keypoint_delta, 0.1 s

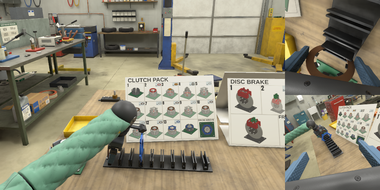R 545 237 653, -90 22 37, 41 14 90, 110. L -119 502 760, -26 89 38, -8 37 -92, 99. Base. Camera 1359, 0 35 94, 100 1 0

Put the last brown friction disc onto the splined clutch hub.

R500500500 L499483495501496508500504490 B500500500
